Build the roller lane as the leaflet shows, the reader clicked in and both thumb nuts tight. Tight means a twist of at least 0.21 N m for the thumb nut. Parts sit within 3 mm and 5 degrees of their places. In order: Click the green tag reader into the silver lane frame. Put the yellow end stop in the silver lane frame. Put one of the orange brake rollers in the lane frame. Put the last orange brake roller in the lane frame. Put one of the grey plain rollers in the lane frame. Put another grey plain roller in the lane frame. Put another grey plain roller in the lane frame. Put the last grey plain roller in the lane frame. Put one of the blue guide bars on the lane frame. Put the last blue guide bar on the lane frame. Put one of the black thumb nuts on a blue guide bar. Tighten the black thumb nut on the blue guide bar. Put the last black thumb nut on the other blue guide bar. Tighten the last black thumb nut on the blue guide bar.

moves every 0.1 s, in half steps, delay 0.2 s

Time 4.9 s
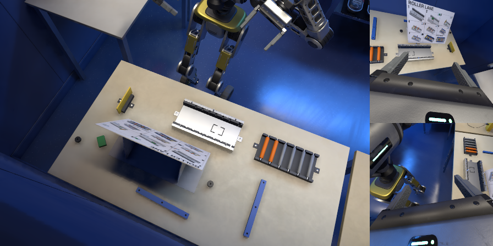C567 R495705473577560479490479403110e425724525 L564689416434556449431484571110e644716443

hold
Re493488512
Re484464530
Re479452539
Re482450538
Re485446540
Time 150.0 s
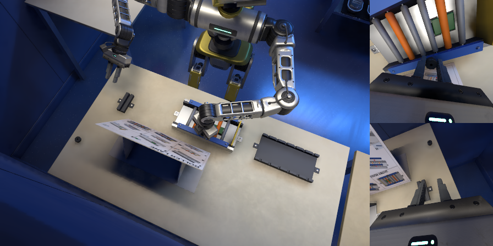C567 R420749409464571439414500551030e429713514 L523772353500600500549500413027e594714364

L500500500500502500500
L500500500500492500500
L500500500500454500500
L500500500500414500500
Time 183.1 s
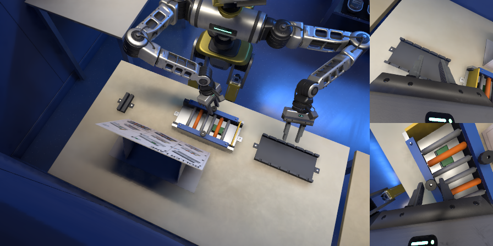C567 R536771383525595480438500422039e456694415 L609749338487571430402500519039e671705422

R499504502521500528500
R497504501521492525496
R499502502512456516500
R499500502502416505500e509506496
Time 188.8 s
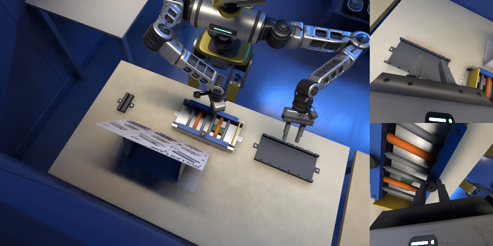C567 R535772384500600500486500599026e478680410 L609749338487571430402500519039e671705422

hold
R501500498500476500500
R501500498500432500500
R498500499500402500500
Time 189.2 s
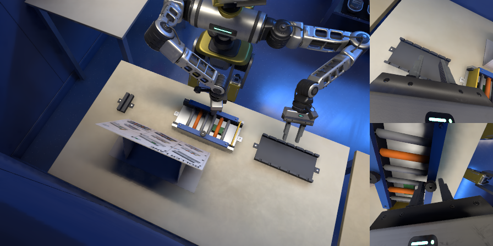C567 R536772384500600500503500600035e479679410 L609749338487571430402500519039e671705422

R500500500500394500500
R500500500500394500500
R500500500499394502500
R500500500499394502500
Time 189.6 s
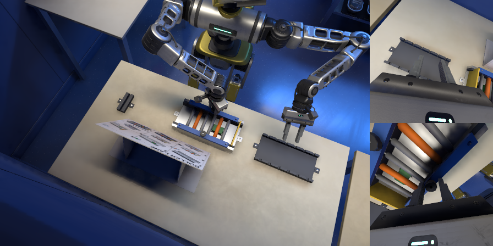C567 R536772384500600500442500581035e476684409 L609749338487571430402500519039e671705422

R500500500500392500500
R500500500500392500500
R500500500500394500500
R500500500500394500500
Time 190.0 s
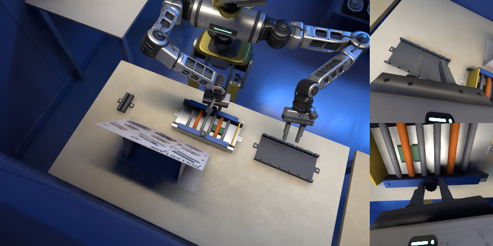C567 R536772384500600500401500513035e474688408 L609749338487571430402500519039e671705422

R500500500500394500500
R500500500500394500500e496508500
R500500500500394500500
R500500500500392500500
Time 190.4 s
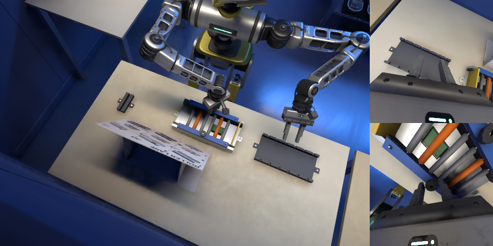C567 R536772384500600500423500436035e472692408 L609749338487571430402500519039e671705422

R500500500500392500500
R500500500500394500500
R500500500500394500500
R500500500500394500500e498508499
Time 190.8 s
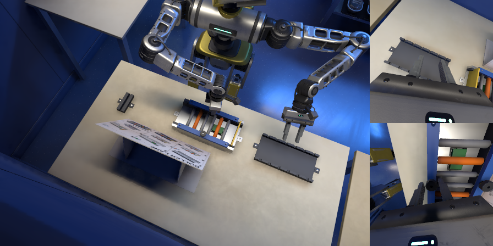C567 R536772384500600500494500400035e471695408 L609749338487571430402500519039e671705422

R500500500500394500500
R500500500500392500500
R500500500500392500500
R500500500500394500500
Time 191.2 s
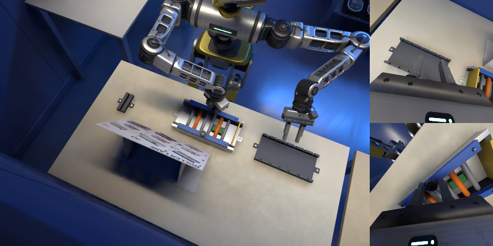C567 R536771384500600500569500427035e470697407 L609749338487571430402500519039e671705422

R500500500500394500500e500502500
R500500500500394500500
R500500500500394500500
R500500500500392500500
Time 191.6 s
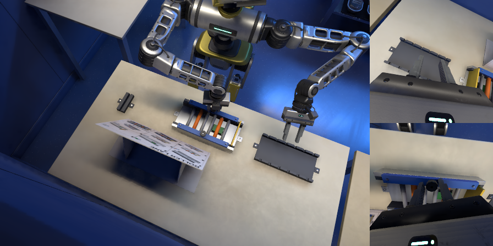C567 R536771384500600500600500491035e470699407 L609749338487571430402500519039e671705422

R500500500500392500500
R500500500500418500500
R500500500498462499500
hold
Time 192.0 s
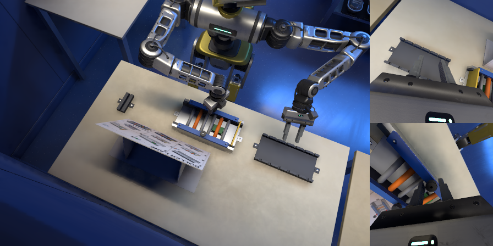C567 R536771384500600500567500574035e469701407 L609749338487571430402500519039e671705422

hold
R500500500
R500500500502500501465
hold
hold
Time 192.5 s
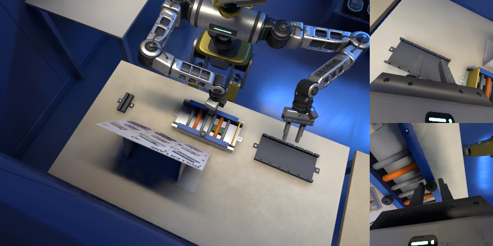C567 R536771384501600500554500584035e469701407 L609749338487571430402500519039e671705422

hold
R500500500500524500500
R500500500500568500500e502488501
R500500500500598500500
